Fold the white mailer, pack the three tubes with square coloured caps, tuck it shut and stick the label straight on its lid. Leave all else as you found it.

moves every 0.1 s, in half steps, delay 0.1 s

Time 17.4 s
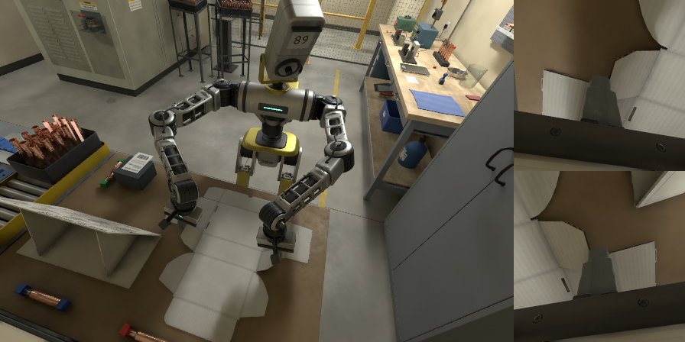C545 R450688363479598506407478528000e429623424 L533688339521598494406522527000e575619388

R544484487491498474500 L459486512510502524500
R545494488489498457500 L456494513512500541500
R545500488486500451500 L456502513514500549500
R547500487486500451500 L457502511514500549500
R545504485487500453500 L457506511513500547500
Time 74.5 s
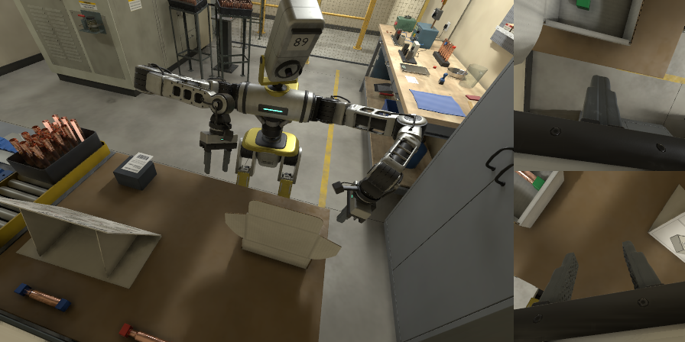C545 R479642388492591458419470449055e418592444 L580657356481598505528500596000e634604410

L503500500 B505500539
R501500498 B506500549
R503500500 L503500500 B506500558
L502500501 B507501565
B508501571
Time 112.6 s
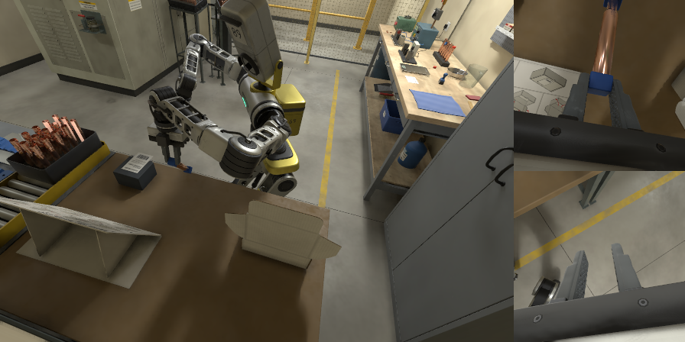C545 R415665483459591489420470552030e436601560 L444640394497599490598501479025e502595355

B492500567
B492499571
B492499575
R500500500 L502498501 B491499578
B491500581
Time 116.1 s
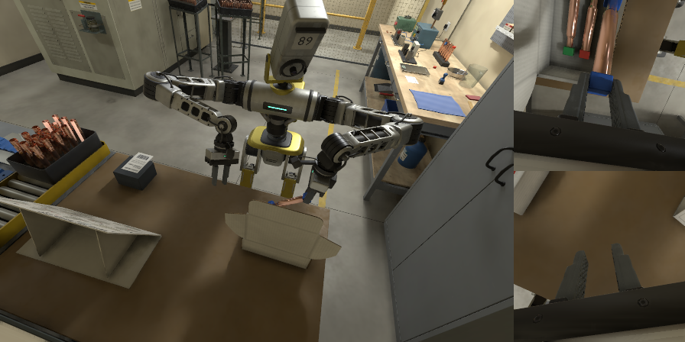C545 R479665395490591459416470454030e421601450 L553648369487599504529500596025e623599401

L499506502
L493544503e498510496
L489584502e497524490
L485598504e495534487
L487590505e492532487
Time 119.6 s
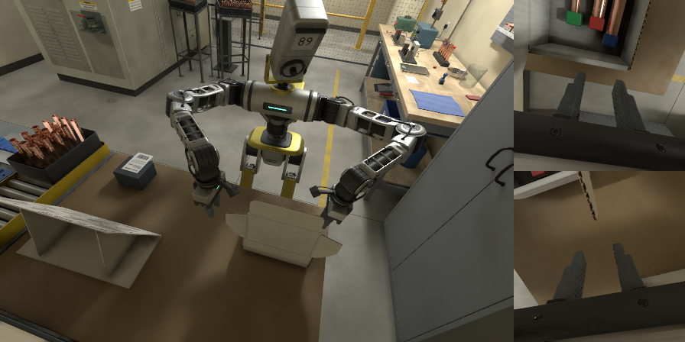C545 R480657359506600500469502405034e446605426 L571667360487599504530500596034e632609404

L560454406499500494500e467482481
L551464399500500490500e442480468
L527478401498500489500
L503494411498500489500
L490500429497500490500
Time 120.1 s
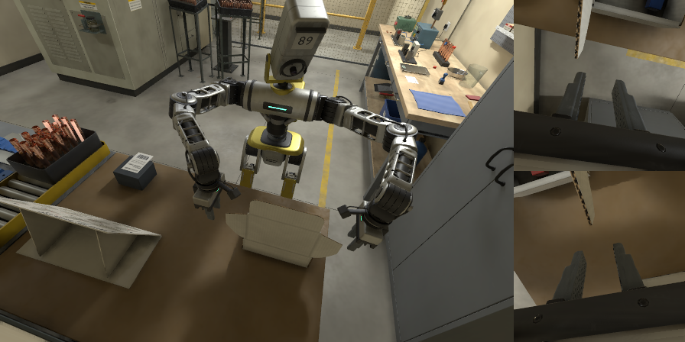C545 R480657358506600500471502404034e449605425 L583657334492600504529498596034e621605398

L492502460
hold
hold
hold
hold
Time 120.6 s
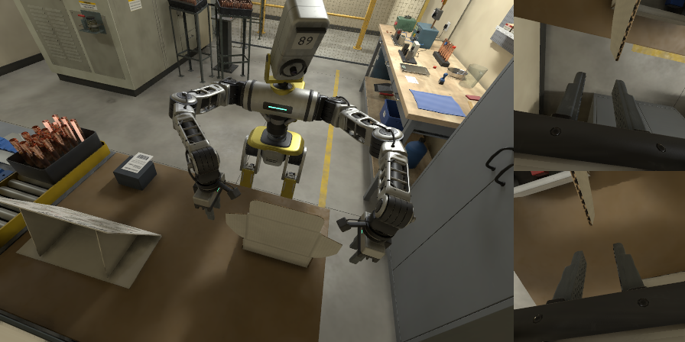C545 R480657358506600500471502404034e449605425 L582657327495600503529498596034e609607393

hold
L498500499
hold
hold
hold
R533500489500496500500 L474500519500496500500
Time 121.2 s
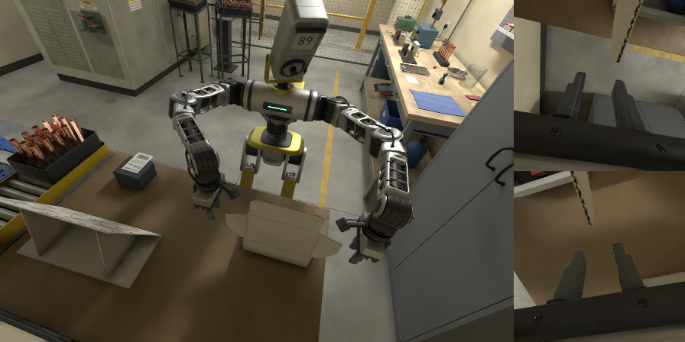C545 R480657358506600500471502404034e449605425 L581657327495600503529499596034e608607393

R564500479500494500500e557498475 L451500534500494500500
R564502479 L450500528500496500500
R542500486 L462502515
R522502494 L475500507
R507500500497500500466 L492500504500500500466
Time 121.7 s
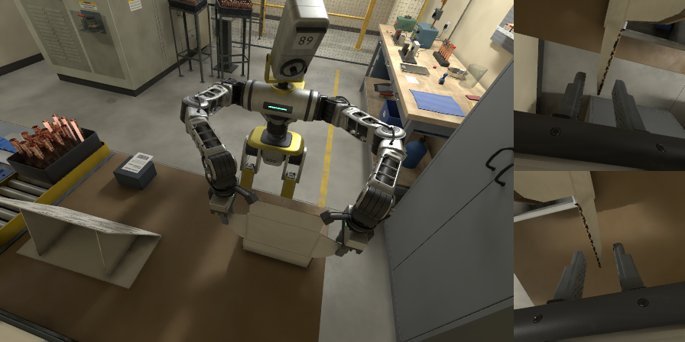C545 R492657354505600500473502404034e459606420 L572657332495600503526499596034e610606394

R502500504497502500500 L501500506497496500500
R501498506497510500500 L503500507497488500500e514490508
R507500515500530503500 L504500515498470499500
R511500523502550504500 L502500524500450497500
R516500526502564504500e491478509 L499500532501436496500
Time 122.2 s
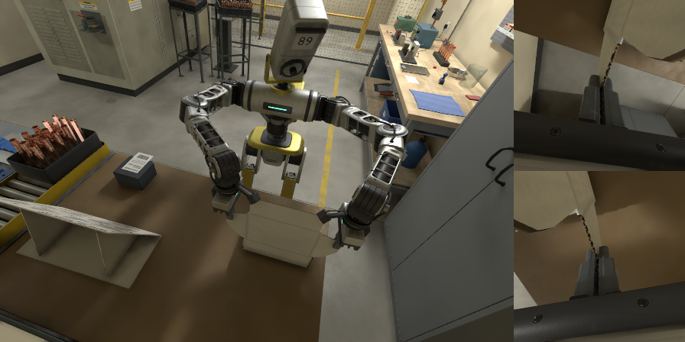C545 R493657355505600498467500406002e458605421 L571657334495600501520500598002e612604395

R522500528502572504500 L495500534502430494500
R526500526504574505500 L490500535502426494500
R530500524506574505500 L485500534503426492500e501482506
R533500519506574505500 L481500530505426494500e492478504
R534502515506574505500 L477500528504426495500
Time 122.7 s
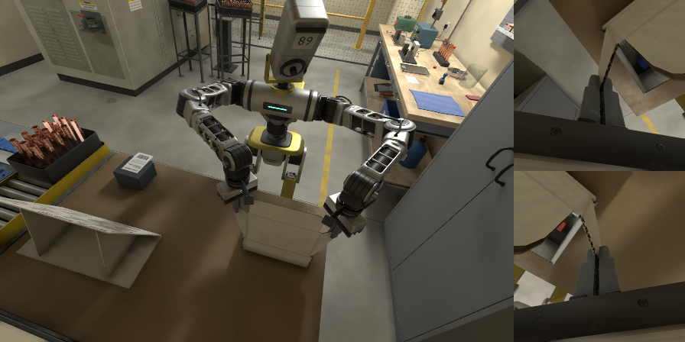C545 R498657362501600498418500443002e457601422 L570657342498600499458500591002e618601398

R536502511505572504500 L476502527502428497500
R536504508503570502500e528490495 L475504524502432497500
R533508509499564502500e521488498 L476506522500438500500
R530512509492554501500e508488503 L480512525492446504500
R525522520475538504500e488474513 L491522530479462509500
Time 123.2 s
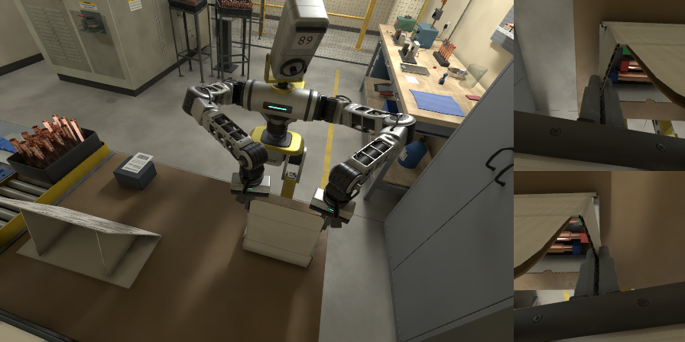C545 R508657365500600499401500513002e463598422 L563657350500600499408501540002e616597398

R518532530460522508500 L502532536463478513500
R513544537452508512500 L510544537451490517500
R510550537447502516500 L512552535447496516500
R507554532448500514500 L511554530448500514500
R506552526455500512500 L507552525453500513500
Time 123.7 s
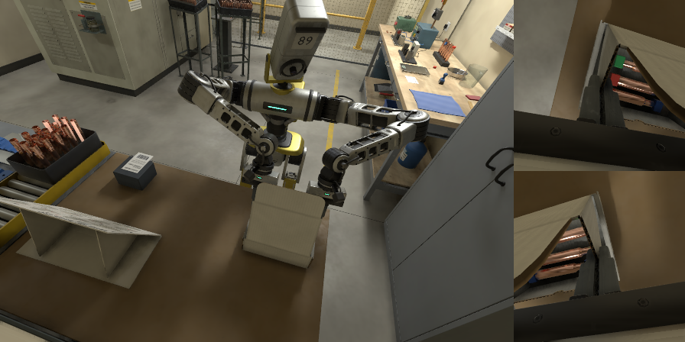C545 R512664372490593466405502531002e460588427 L563664358491593465402499522002e633600408

R505542521464500509500 L505544521462500512500
R503524512480500503500e530502492 L502524511483500507500
R501506508496500499518
R500496507503500500500 L500502500503500500500
R501488513500498503500
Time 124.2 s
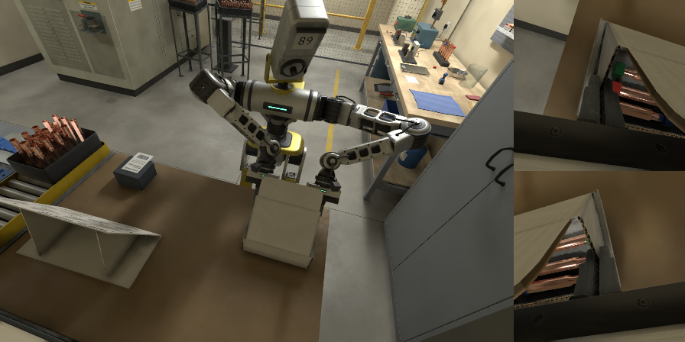C545 R514674377483575436405503530016e469586425 L564673363482575436403497523002e640608411

R506470529495494506500
R507454542492486511500
R500446537492468524500
R496444526496448536530e493442544
R491446516498438543500e483442552
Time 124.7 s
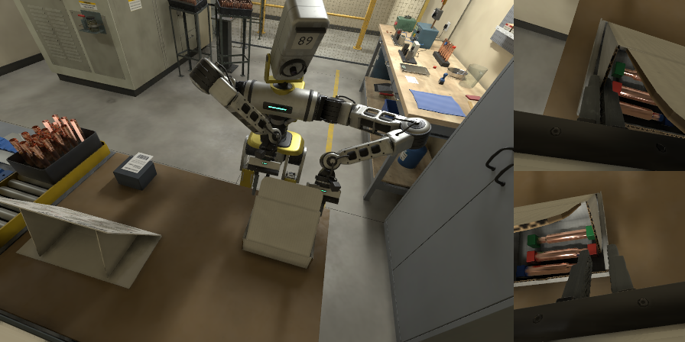C545 R514665385484570431402494517020e469578430 L564673363482575436403497523002e640608411

R489450509497436545535e476450554
R493454500496434546500e473456555
R501458491497434545500e478462551
R516464484497436545500e492468541
R532474479497438545500e515474528
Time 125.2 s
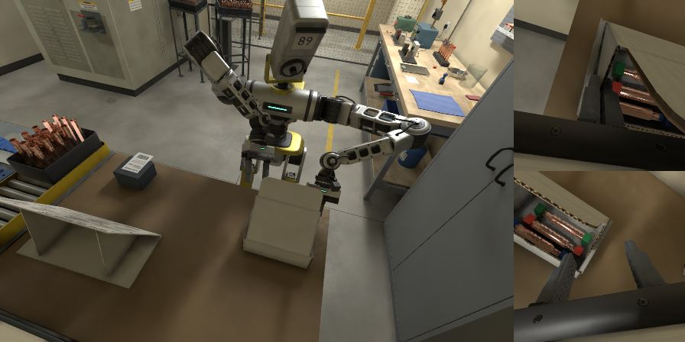C545 R513651387501565424420454461060e463565444 L564673363482575436403497523002e640608411

R553484474497442542500e538482512
R570490471498446538500e540496492
R583496473499452532500e544506480
R584500476498464523490e558506480
R577500479498480513500
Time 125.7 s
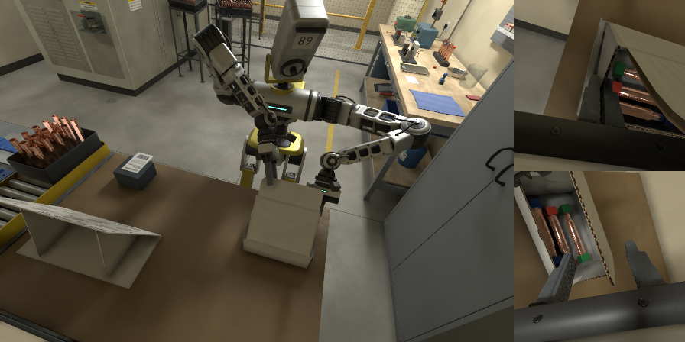C545 R528647380517566427471432432060e472562446 L564673363483575436403497523002e640608411

R562498483499494504486
R531500491
R510500497498500499464
R500500500
L500500503502500501518e503508502
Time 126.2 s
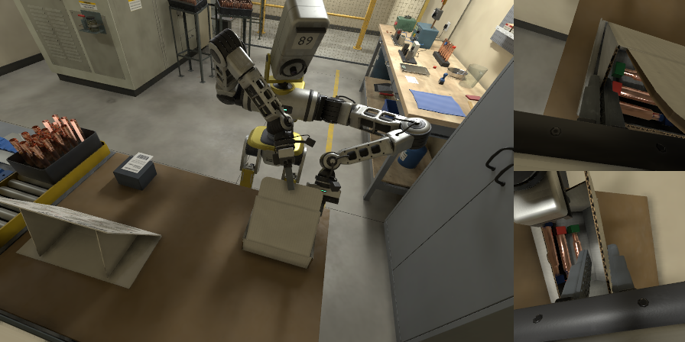C545 R541647376519567428481430431006e483563443 L564673363482575436403497523002e640608411

R500504503503500500500 L502496504501502498500e506508505
L504492505
hold
hold
hold
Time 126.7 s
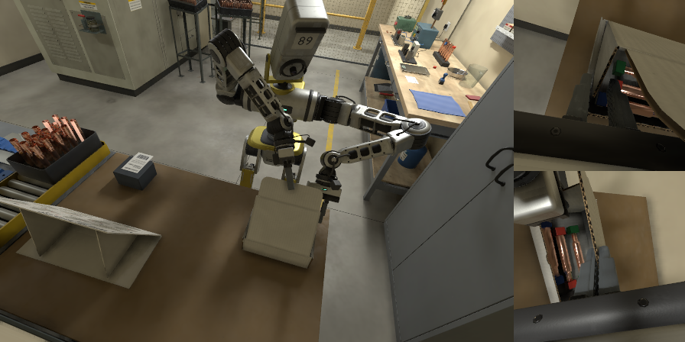C545 R541647377519566428481430431002e483563443 L564673364482575437403497524020e642609412

hold
hold
L508478520494504498500
L516460536488510496500
L526464521496528492500e548500559
L532478493505546486500e550504568
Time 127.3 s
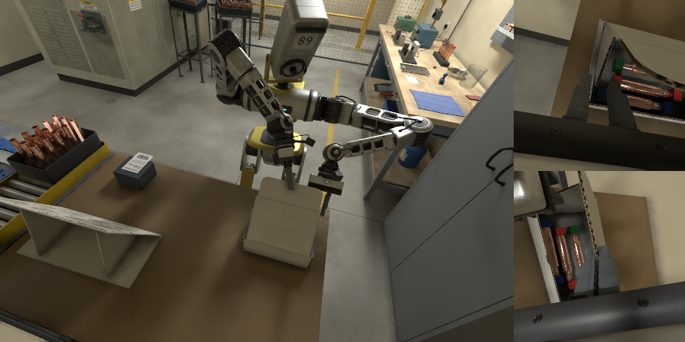C545 R541647377519566428481430431002e483563443 L567667369480573434405501530020e645610416

L532484479508554486540
L530488475508556486540
L528490471509558484540
L518500468509564484538e496504492
L496520468510574483500e474496457
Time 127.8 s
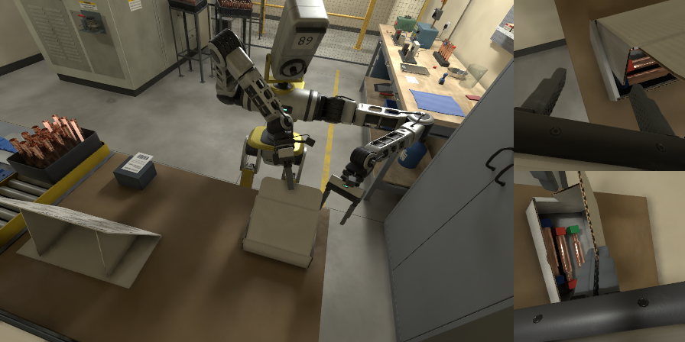C545 R541647377519566428481430431002e483563443 L575664364464580453428508569078e654612429

L479538468512580479500
L471544469511582478500
L468544469511582478500
L468544472511582478500
R500502500499500502500 L470542476510570483500
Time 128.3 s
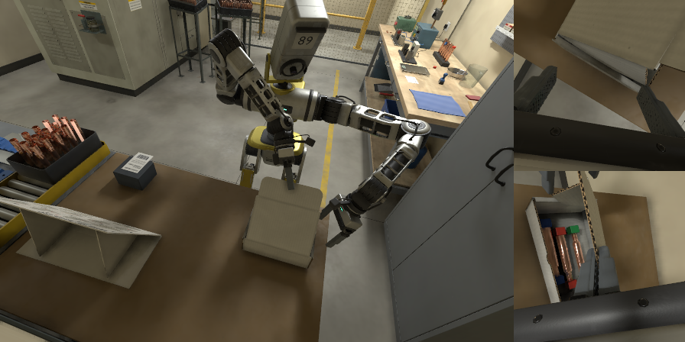C545 R541647377519566428481430431002e483563443 L569674354461592497502504600098e640610411

R499502502496500502500 L479540488504538491500
R499506502485500507500 L488534499e479508485
R499512504463500513500e518526471 L496528502498500499500e494504495
R499516504446500518500e522552445 L497524500e497506498
R501516498438500517500e533574433 L500528500e497508498
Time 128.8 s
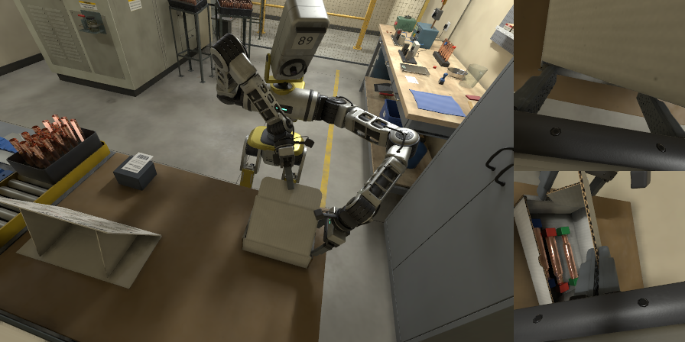C545 R541648378517556419484421441002e484566441 L565682352467594509527500596098e628612401

R502516494437500516500e541588433 L503534500
R501516491438500517500e540598438
R501518488440500518500e537608445
R499520487441500517500e530610455
R501520486441500517500e523612465
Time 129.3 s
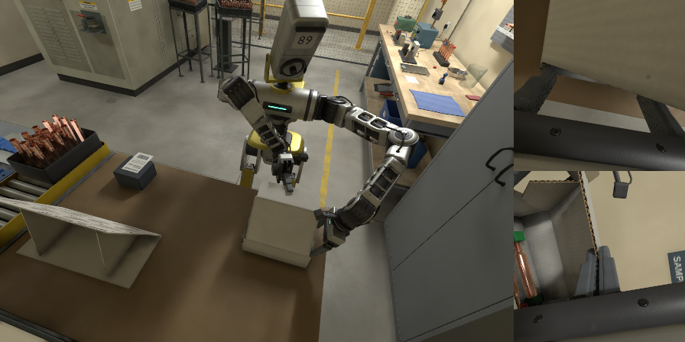C545 R541653378512501401500400499002e494590424 L564682352466593509527500596098e627613400

R499520484444500516500e505610472
R501516486453500513522e494592481
R500510490475500507500
hold
hold
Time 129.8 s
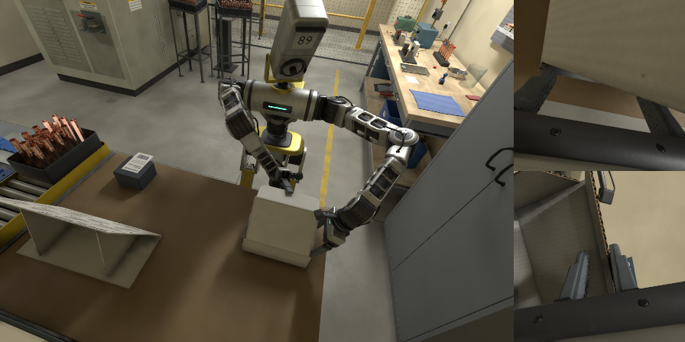C545 R541656376514465407510407536025e496614417 L564682352466593509527500596098e627613400

R499512494508500499500
R499532494522500494500e464518492
R498548496539500491505e435532488
R500548497554500487500e413536491 Le497504498
R498542499562502483507e407530495
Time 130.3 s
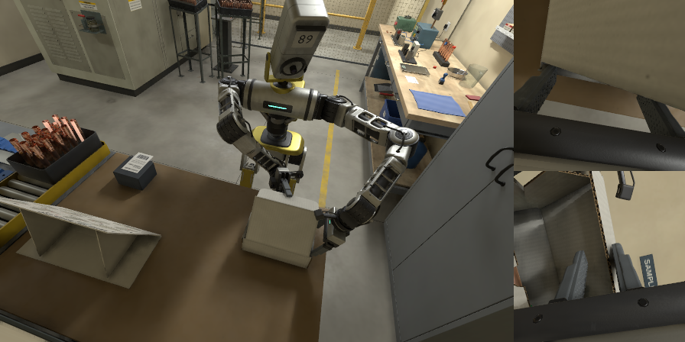C545 R541661376513479403506403522031e489618416 L564682352466593509527500596098e627612400

R499536502566500483500e421514500
R500532503568494480500e424492507 Le498504499
R502530504570482474500e406478514 Le501516498
R500522503569472469495e391472525
R499514502567472465500e395472533
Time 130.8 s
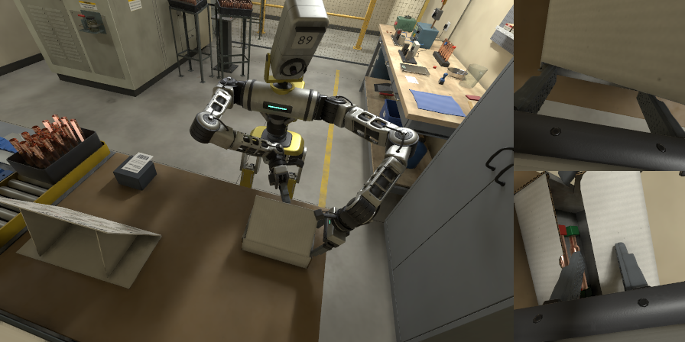C545 R542671379524540411488411457039e467619417 L564682352466593509527500596098e627613400

R497512500564476462489e410478536
R497514498559478459500e426486535
R495514496554482460492
R495516496550488465500
R497518500547494469500
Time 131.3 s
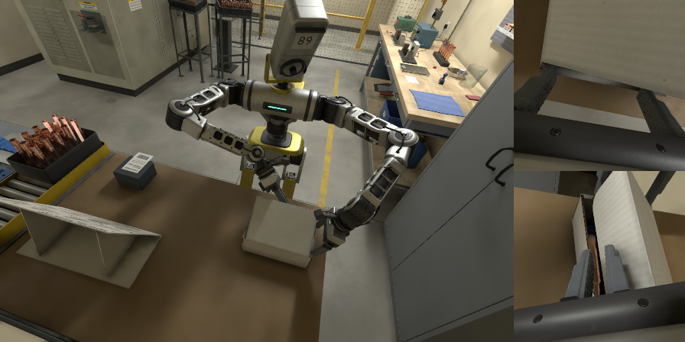C545 R542673380560562450478453415015e445614425 L564682352466593509527500596098e628613400

R497520500539498476500
R499524502532500486500
R499524504525502493500
R500520510517504497500
R504514525514502498500
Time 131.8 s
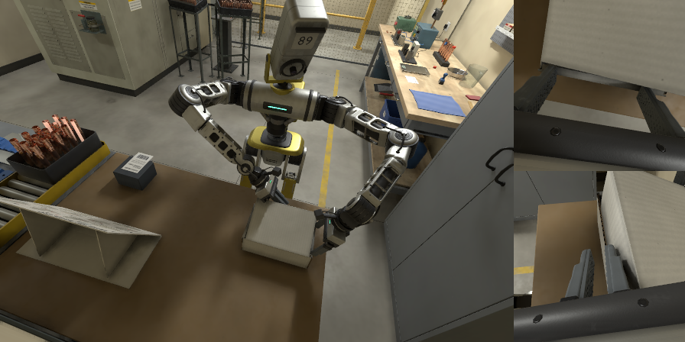C545 R543678383572563470475484405015e451600425 L564682352466593509527500596098e628613400

R507514532511500498500
R506528516510500500500
R502542501510500497500
R500544493507500497500
R499544494506500499500
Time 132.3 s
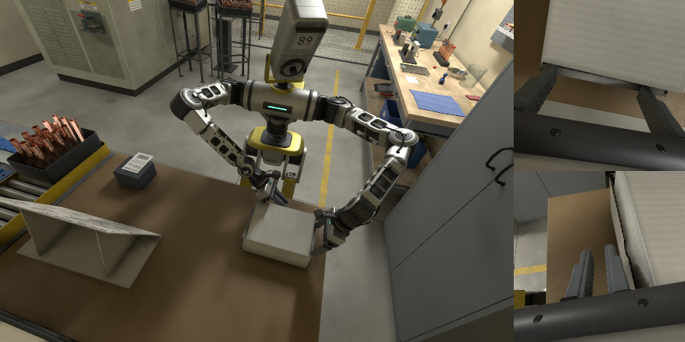C545 R543684388573564475474493404015e452603424 L564682352466593509527500596098e628613400

R499538494506500499500
R499532494506500499500
R501528496
R500524497
R500516500501500498500
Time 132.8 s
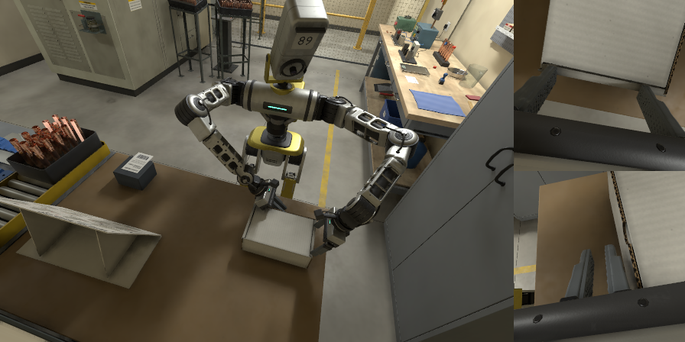C545 R543692387573565477474496404015e456606421 L564682352466593509527500596098e628613400

R500516500
hold
hold
R507496507497500498500 L508512499
R508478513484498501500 L512490497
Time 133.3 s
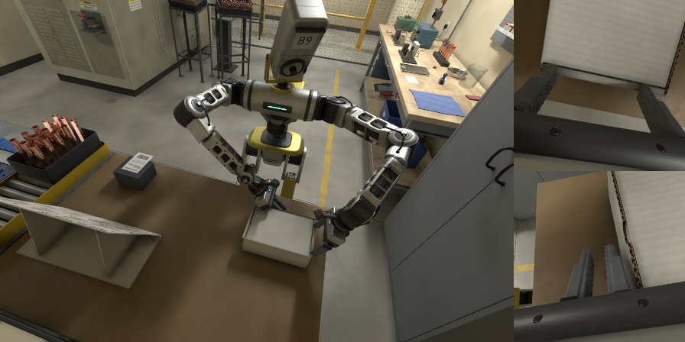C545 R543692387572565477474494404015e455608421 L564682352466593509527500596098e627613400

R505464513469500509500 L514464498e510478510
R506454516457502518500e459592530 L512440497e507472507
R506450516452506522500 L512440497e507472510
R505452513444510534500 L508464496e505488506
R506450512435516542500 Le502498501
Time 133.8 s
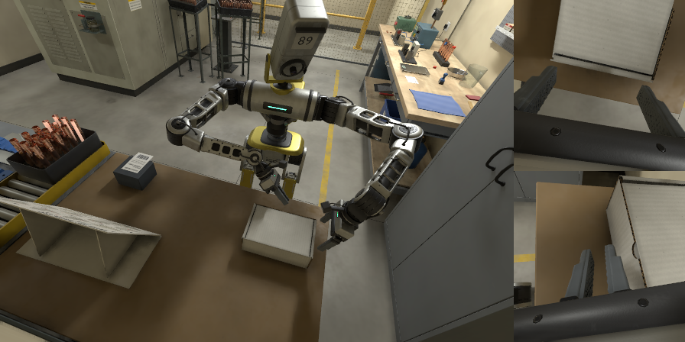C545 R544682392560565453476458412015e441632428 L567671351467594509526500596098e629608402

R505464506455512529500 L503500500
R503486502483506510500
hold
hold
R500502500
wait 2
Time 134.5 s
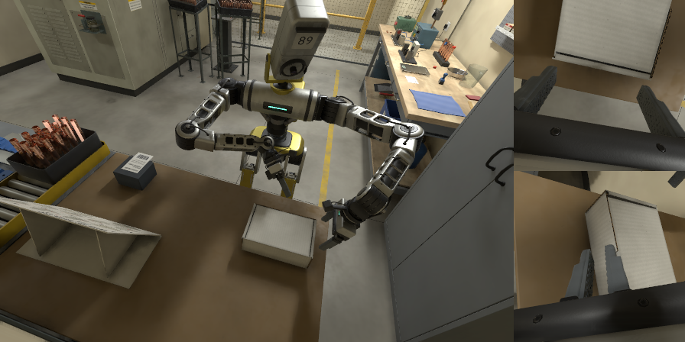C545 R545676394545559433480433428015e449632423 L568670351467594509526500596098e630608403

R500502500
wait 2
B500500498
B499500491
B497500481
L499500502 B495500471
R497500500 L497500500 B493500462
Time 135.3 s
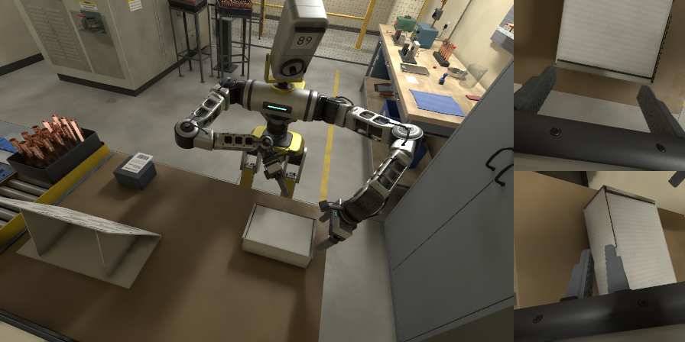C545 R543676394543559432478433429015e448632426 L564670351468594510529500596098e627608401

B492500452
L497500500 B491501444
B489501437
B488501431
R499500502 B488501426
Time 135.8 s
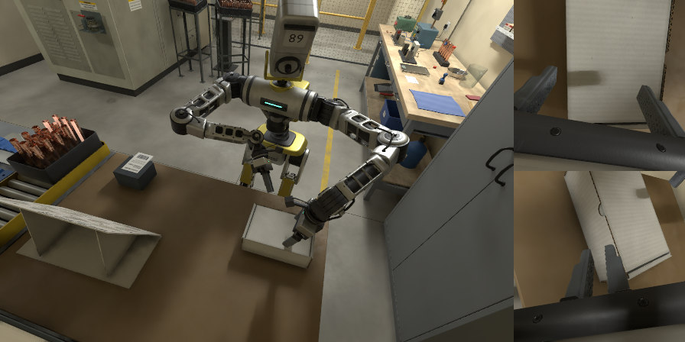C545 R528676398532559426467433433015e439632449 L542670352470594515544500590098e610608389

B488501423
B487501422
L500500500 B487501421
B487501422
B487501424
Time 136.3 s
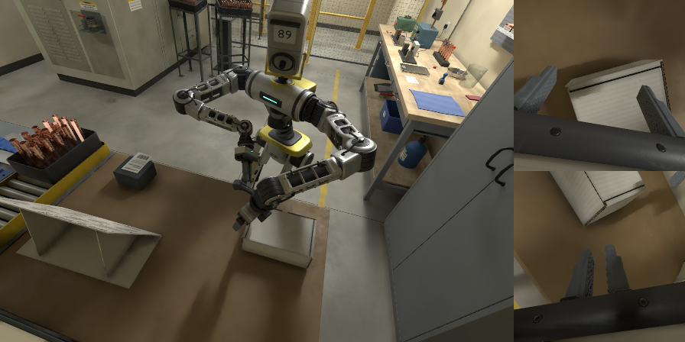C545 R503676413507559419448433447015e434632486 L502670365476594524570500571098e581608379

B488500427
B489500432
B490501439
B491501446
B492500454
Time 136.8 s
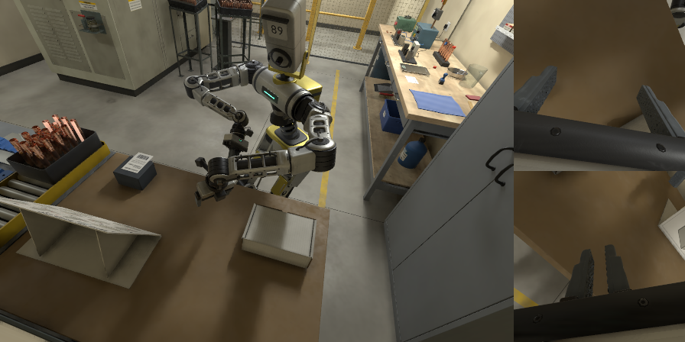C545 R486676431485559420435433463015e439632520 L472670385483594529587500550098e553608378

B494500463
R501500498 L501500498 B496500473
B498500483
L502500497
hold
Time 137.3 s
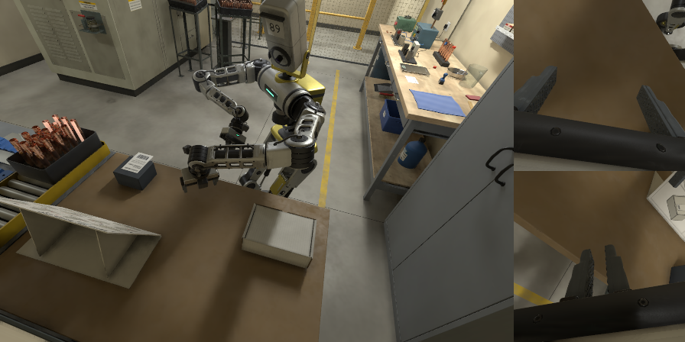C545 R481676440475559423431433471015e445633534 L461670397487594531592500539098e539608379

hold
hold
hold
R481504548512522487500 L465496534486494512500
R460510597521544474512 L430494570474488523460
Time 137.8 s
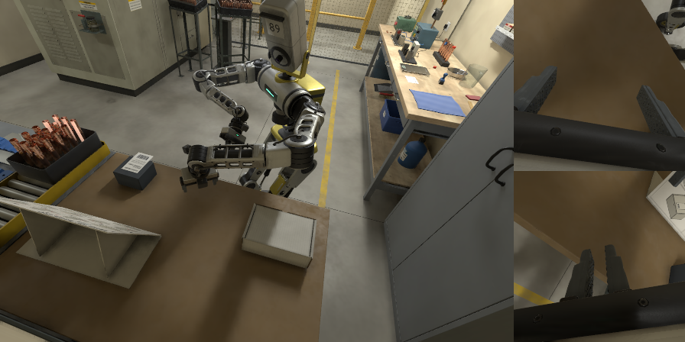C545 R480676440475559423431433471015e445633534 L461670397487594531592500539098e540608379

R453512617525550469500e489488566 L417490588467486528460e449460530
R456516616528552468500e492484566 L418490586469486529460e438454542
R462506618528552468500e497482569 L419490582469486529464
R468496620528552468500e499478573 L418492584469486529500
R466480619528552468500e504468577 L418490586469486529500
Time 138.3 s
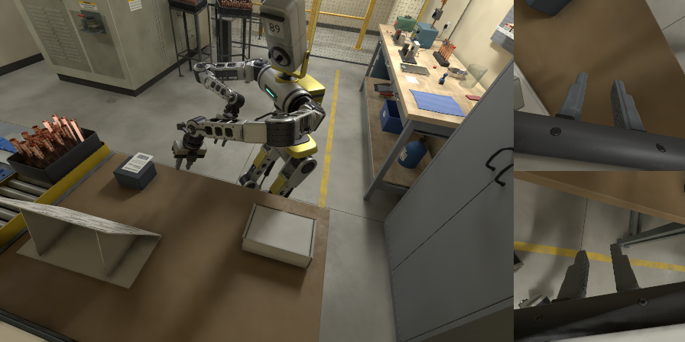C545 R469678473467584456407463499027e443630552 L438668420459591499581537545030e525598389

R466464613528552468500 L419492585469484529500
R461450605528550468500 L419490582469484529500
R451440595525546471500 L419492582469486529500
R441434586517528483500 L416492583469486529500
R431432579 L422492577470486528500
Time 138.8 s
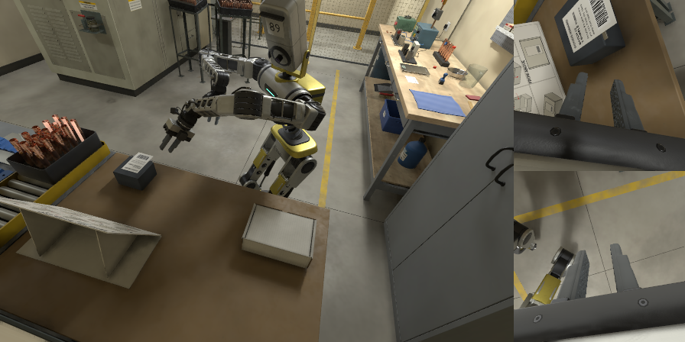C545 R459668499479597488407484533027e446620573 L418666441441575471564566540030e502594415

R423432573 L454494551482490519500
R427438564 L486496517493496507500
R456462537
R483488513
hold
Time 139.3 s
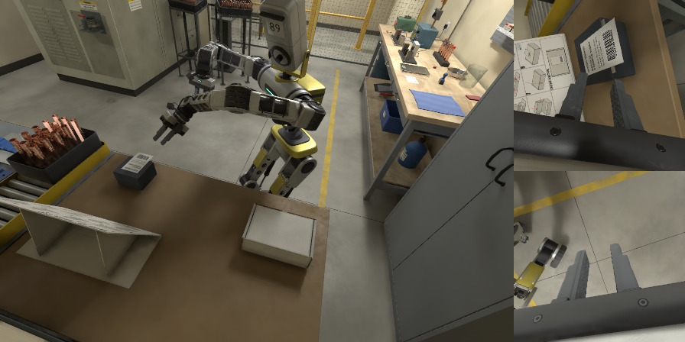C545 R442652516482598491408486536027e454616591 L408665452434561457551579534030e493599433

hold
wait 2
R501500498
L501500498
hold
hold
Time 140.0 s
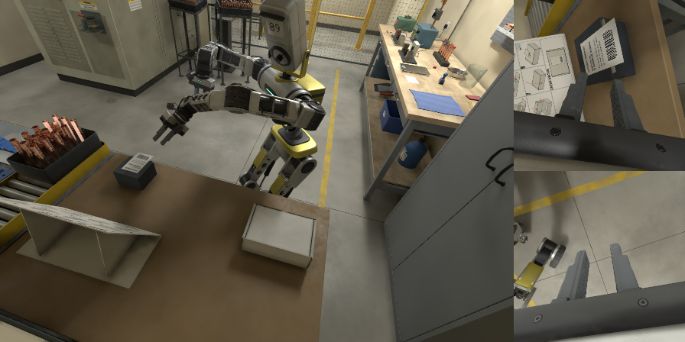C545 R442652516481598492408485536027e454615591 L408665451434561457551579534030e493599433

hold
L493528503487500518500e488542506
L488556506475500539500e477584518
R498500499 L486568512469500547500e476610530
Re500498500 L483560513471500548500e485618538
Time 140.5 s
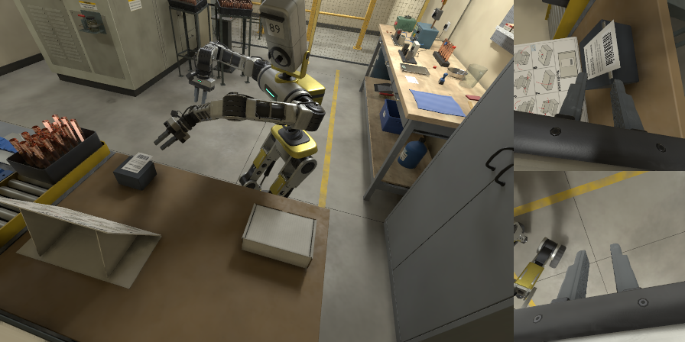C545 R442652516481598492408485536027e454616591 L406672452425543450536590523030e491608434

L475554504471502548500e494628543
L464544492471502543500e506624546
L463524483482500529500e514588532
L465508480e511552513
L472500480e507524500
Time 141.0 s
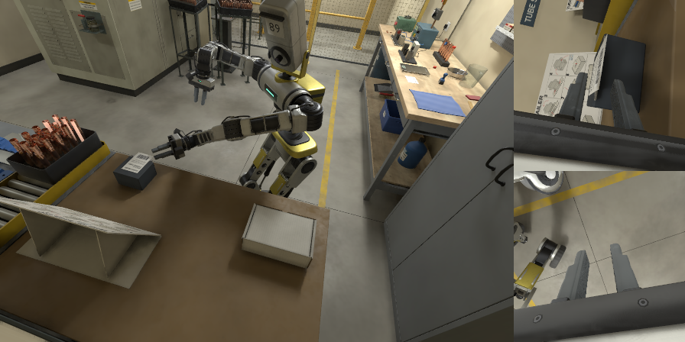C545 R442652516481598492408485536027e454615591 L398683451416503445502600502030e490638445

L483500486e504514498
L493502493
L497502498498500499470
hold
hold
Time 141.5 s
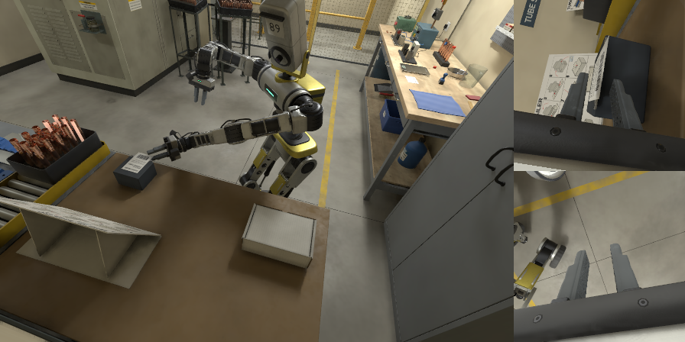C545 R442652516481598492408485536027e454615591 L394683448416503445503600502012e491642445

hold
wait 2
L500498500
L502486501e501498481
L503470502e502494470
L506444505e499476460
